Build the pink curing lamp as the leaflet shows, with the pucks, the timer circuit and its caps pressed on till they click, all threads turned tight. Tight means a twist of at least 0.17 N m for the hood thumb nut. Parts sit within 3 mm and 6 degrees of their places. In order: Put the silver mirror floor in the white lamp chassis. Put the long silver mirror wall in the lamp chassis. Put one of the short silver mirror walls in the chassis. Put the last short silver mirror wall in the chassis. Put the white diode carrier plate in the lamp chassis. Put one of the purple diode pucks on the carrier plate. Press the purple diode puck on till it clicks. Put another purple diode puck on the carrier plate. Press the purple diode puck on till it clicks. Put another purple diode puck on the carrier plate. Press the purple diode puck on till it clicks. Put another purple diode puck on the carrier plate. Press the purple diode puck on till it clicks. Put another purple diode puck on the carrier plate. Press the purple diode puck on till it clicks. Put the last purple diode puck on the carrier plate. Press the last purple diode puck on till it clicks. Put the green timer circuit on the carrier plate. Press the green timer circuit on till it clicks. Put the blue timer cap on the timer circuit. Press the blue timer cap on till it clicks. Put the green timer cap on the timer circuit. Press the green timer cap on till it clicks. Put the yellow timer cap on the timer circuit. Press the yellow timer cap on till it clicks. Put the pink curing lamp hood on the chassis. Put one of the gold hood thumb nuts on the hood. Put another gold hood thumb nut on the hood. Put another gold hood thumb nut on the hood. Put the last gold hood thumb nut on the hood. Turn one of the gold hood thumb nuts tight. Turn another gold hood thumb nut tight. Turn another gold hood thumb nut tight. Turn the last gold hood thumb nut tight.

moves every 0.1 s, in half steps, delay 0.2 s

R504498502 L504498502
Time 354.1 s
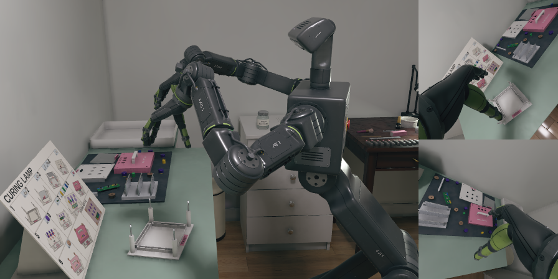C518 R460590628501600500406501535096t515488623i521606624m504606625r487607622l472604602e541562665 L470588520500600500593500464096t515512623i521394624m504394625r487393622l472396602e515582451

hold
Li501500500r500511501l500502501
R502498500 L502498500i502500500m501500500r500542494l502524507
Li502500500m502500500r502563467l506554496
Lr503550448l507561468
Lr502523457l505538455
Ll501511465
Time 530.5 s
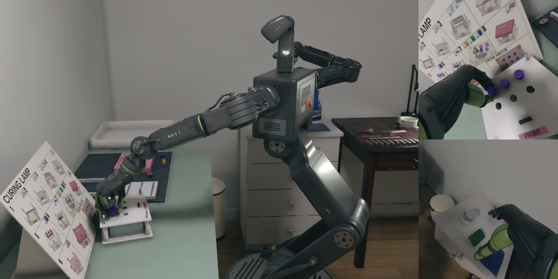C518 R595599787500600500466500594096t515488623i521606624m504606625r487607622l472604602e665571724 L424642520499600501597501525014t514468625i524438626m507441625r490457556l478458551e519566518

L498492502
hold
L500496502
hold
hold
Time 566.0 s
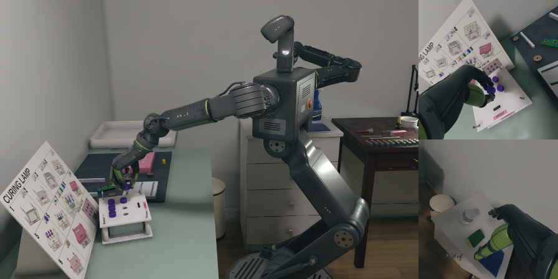C518 R595599788500600500466500594096t515488623i521606624m504606625r487607622l472604602e665571725 L432632536500600501598500522014t515467625i524437625m506439625r490458556l478458551e525559519

L499528494498498500500
L498522502
L498518504
L498514502
L500512502
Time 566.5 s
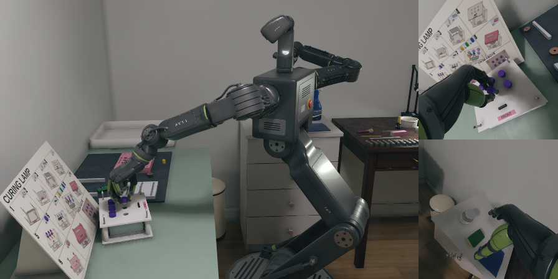C518 R595599788500600500466500594096t515488623i521606624m504606625r487607622l472604602e665571725 L431639532500600501597500525014t515467625i524437625m506439625r490458556l478458551e523560519

L500506502
L498502502i498509497r499499499
L498500502
hold
L500500502
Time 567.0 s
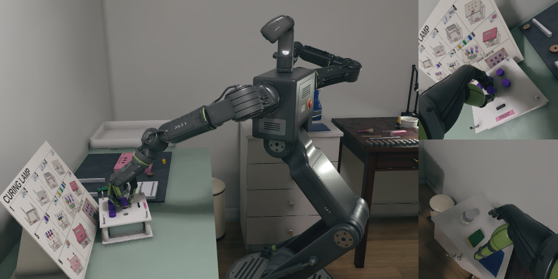C518 R595599788500600500466500594096t515488623i521606624m504606625r487607622l472604602e665571725 L431640532500600501597500525014t515467625i524437625m506439625r490457556l478458551e523561519

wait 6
L497500506
hold
hold
hold
L498500504
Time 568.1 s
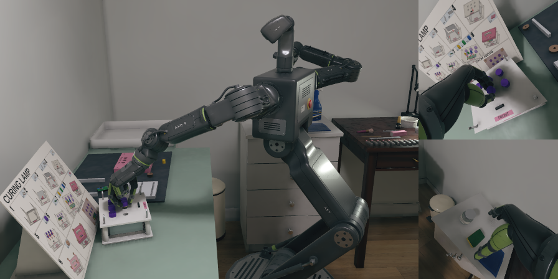C518 R595599788500600500466500594096t515488623i521606624m504606625r487607622l472604602e665571725 L431641533500600501597500525014t515467625i524437625m506439625r489457556l478458551e522561519

L497500506
L497500506
hold
L500504502
L500508500
L498510500
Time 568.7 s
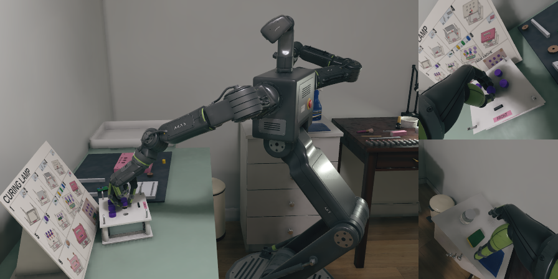C518 R595599788500600500466500594096t515488623i521606624m504606625r487607622l472604602e665571725 L431641533500600501597500525014t515467625i524437625m506439625r489457556l478458551e522561519

L498508502
L500506502
hold
hold
L498496502e504504498
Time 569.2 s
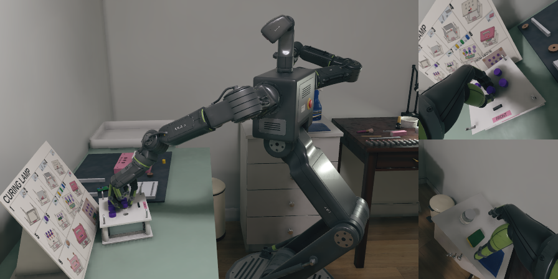C518 R595599788500600500466500594096t515488623i521606624m504606625r487607622l472604602e665571725 L431642533499600501597500525014t515467625i524437625m506439625r489457556l478458551e521561519

L500486502e510502497
L500486502
hold
L498496502
hold
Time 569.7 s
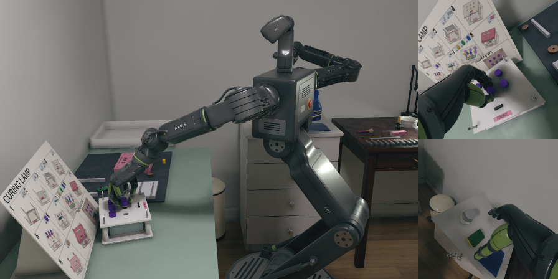C518 R595599788500600500466500594096t515488623i521606624m504606625r487607622l472604602e665571725 L431640534500600501597500525014t515467625i524437625m506439625r489457556l478458551e523562519

hold
hold
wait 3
L498500498500498500500t501487496m501503499
L498500496
hold
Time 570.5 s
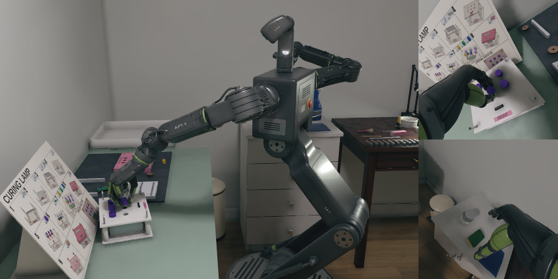C518 R595599788500600500466500594096t515488623i521606624m504606625r487607622l472604602e665571725 L431640533500600501597500526014t515467625i524437625m506439625r489457556l478458551e523562519

hold
L498504502
L498510502
L500512502
L500512502
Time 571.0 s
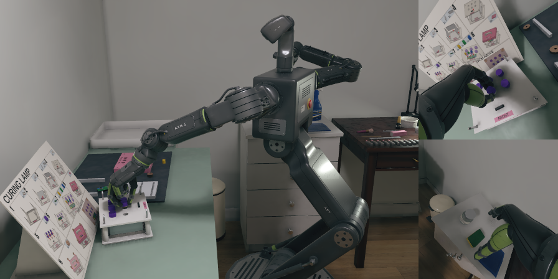C518 R595599788500600500466500594096t515488623i521606624m504606625r487607622l472604602e665571725 L431642533500600501597500526014t514467625i524437625m507439625r489457556l478458551e522562519

hold
hold
hold
Lt502491498i499506499m500502499
Lt501492498i499505499
Lt500497500i500502500m500501500
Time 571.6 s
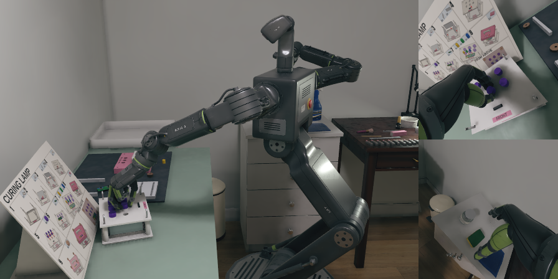C518 R595599788500600500466500594096t515488623i521606624m504606625r487607622l472604602e665571725 L431643533499600501596500526014t514467625i524437625m507439625r489457556l478458551e522562519

Lt500501500i500499500m500499500
Lt500503500i500497500m500497500
Lt500505500i500495500m500495500
L498502502i500496499
Lt500504500i500499500m500495501
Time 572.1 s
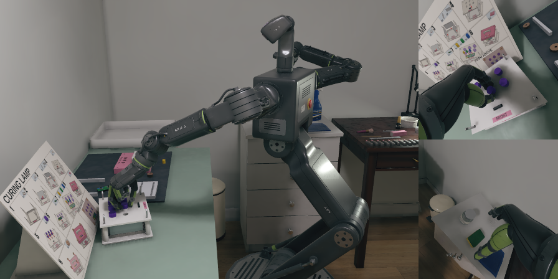C518 R595599788500600500466500594096t515488623i521606624m504606625r487607622l472604602e665571725 L431643533499600501596500526018t514469625i524435626m507438625r489457556l478458551e522562519

Li500502500m501495501
Lm501494501
hold
L496500502m501493502
L496492502m501493502
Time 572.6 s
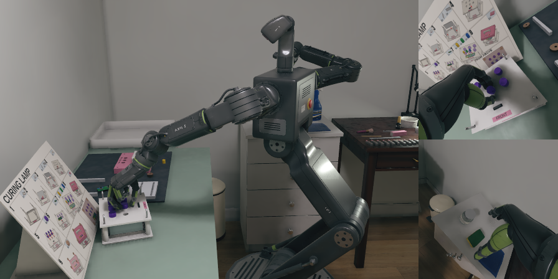C518 R595599788500600500466500594096t515488623i521606624m504606625r487607622l472604602e665571725 L431643533500600500596500527023t514473625i524434626m507436624r489457556l478458551e522562519

L496482502m501493502
L500480500500500498500
L502480500503500494500m499501500r500501502l500501501
L506486499503500488500i500499500m499504500r500502506l501503503
L510492497506500482500t501500500m499504499r500501504l501502505
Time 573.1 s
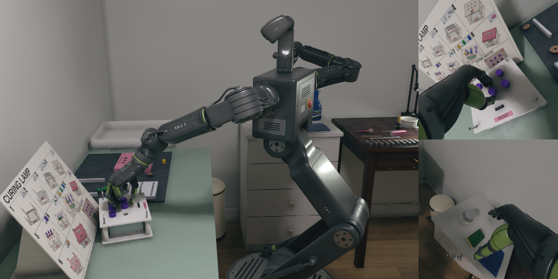C518 R595599788500600500466500594096t515488623i521606624m504606625r487607622l472604602e665571725 L431640533501600501596499526027t514473625i524434626m508429626r489457556l478458551e523561519

L510496499506500478500r501502504
L508496501506500480500r500501505l500500502
L506502501503500486500l500499503
L504510500503500492500r500499503
L502518500r500500502l501500502
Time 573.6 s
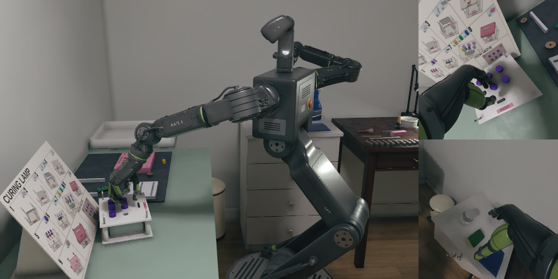C518 R595599788500600500466500594096t515488623i521606624m504606625r487607622l472604602e665571725 L434638532517598506595482526025t515473625i524433626m506433625r490460563l478461556e521562520

L502524500r500500501
L502532502l500501501
L504540502i500497501
L506546501i500495502l500500501
L508550501499502492500i501492503
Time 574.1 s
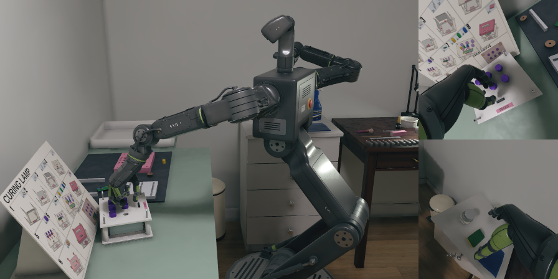C518 R595599788499600500466500594096t515488623i521606624m504606625r487607622l472604602e665571725 L434640532516598506595483526023t515473625i523438623m506433625r490460566l478461559e520563520

L510548503i501489504
Li502486505
L514546501i502484506
L516546499i503482506
Li503480506
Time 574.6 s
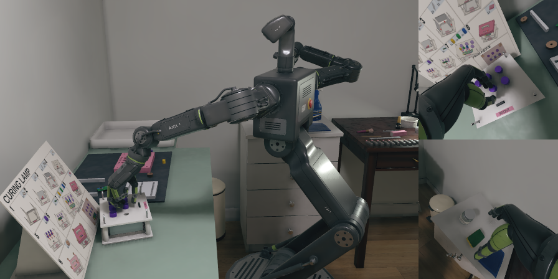C518 R595599788499600500466500594096t515488623i521606624m504606625r487607622l472604602e665571725 L433641532515599506595484526021t515473625i522442621m506433625r490460566l478461559e519563520

L514546501i504478506
L514534501i504477506
L514518501i504477506
L510502501i504478505
L504488500499500494500i503480503
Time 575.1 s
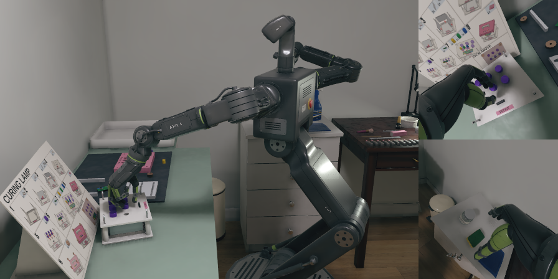C518 R595599788499600500466500594096t515488623i521606624m504606625r487607622l472604602e665571725 L434640532516598506595483526023t515473625i523437624m506433625r490460566l478461559e520563520

L500482500498500502500
L500478502497500512500i500494500
L504470502494500518500i498511499
L506468503494500520500i498514498
L504474502494500518500i498512498
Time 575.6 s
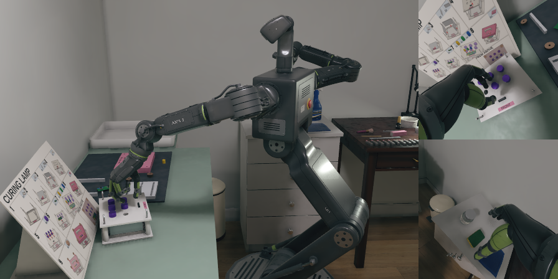C518 R595599788500600500466500594096t515488623i521606624m504606625r487607622l472604602e665571725 L435634532510599503596489526031t515473625i525421627m506433625r490460566l478461559e524559519

L500482502497500514500
L498490502
L498496502500500502500
hold
hold
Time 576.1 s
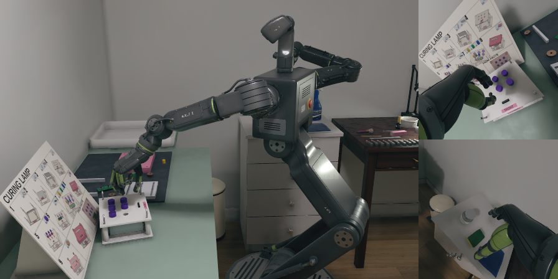C518 R595599788500600500466500594096t515488623i521606624m504606625r487607622l472604602e665571725 L435630532500600501597500526025t515473625i524433625m506433625r490460566l478461559e529556519

hold
L497500530500502500500t500504500i500496500m500496500
L495500562498506500500
L492500592498510500500
L493500608500510500500e466528501
L492502620500510500500e458538500
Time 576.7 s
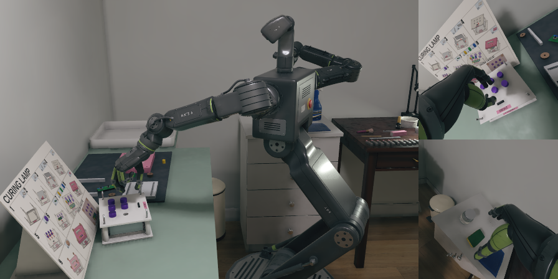C518 R595599788500600500466500594096t515488623i521606624m504606625r487607622l472604602e665571725 L435630541500600500597500523032t515477625i524429625m506430625r490460566l478461559e526558519

L491502624500512500500
L491500626500512500500
L493502626500512498500
L493502626500512498500
L491502626500512500500
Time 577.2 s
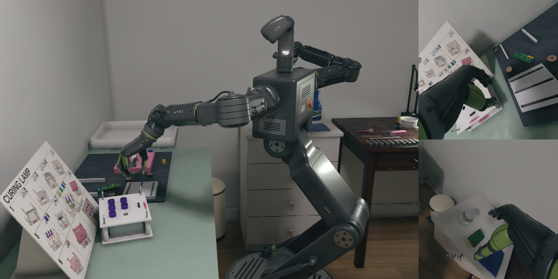C518 R595599788500600500466500594096t515488623i521606624m504606625r487607622l472604602e665572725 L433630574499600500599501513033t515477625i524429625m506429625r490460566l478461559e509571522

L491500626502512500500
L491502626500514500500
L491502626500514500500e419560581
L493502626500512500500e424548590
L493500626500512500500
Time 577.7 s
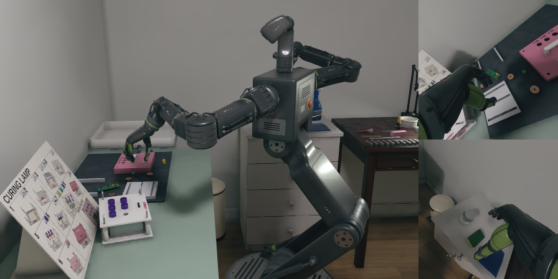C518 R595599788500600500466500594096t515488623i521606624m504606625r487607622l472604602e665572725 L432631608500600501600500500033t515477625i524429625m506429625r490460566l478461559e486590540

L493502626500512500500
L493502624500512500500
L493502624500512500500
L493500624502512500500e465510607
L493500624502512500500e473502608
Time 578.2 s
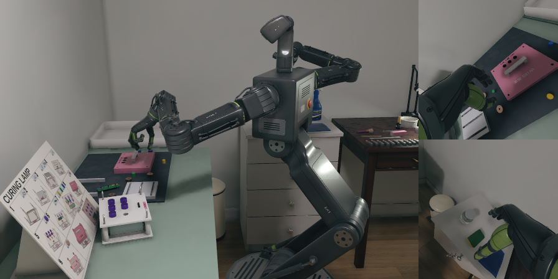C518 R595599788500600500466500594096t515488623i521606624m504606625r487607622l472604602e665572725 L430631643500600500599500489033t515477625i524429625m506429625r490460566l478461559e470600569

L493500624500512502500e482502611
L493502622500514502500e491498610
L494504620502512500500e497492606
L494508612502512500500e505496601
L497530586502510500500e511508577
